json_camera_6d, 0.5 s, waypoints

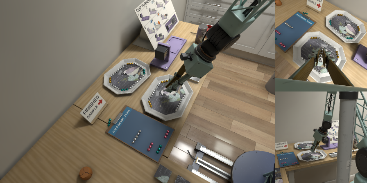R 168 -23 852, -43 54 72, 3 -79 61, 13. Camera 756, -6 -60 -80
{"arm": {"position": [0.168, -0.023, 0.852], "rotation": [-0.901, -0.285, -0.328, 0.029, -0.792, 0.609], "gripper": 0.013}}

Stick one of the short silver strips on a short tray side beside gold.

{"arm": {"position": [0.205, -0.070, 0.900], "rotation": [-0.835, -0.535, -0.131, 0.394, -0.747, 0.536], "gripper": 0.007}}
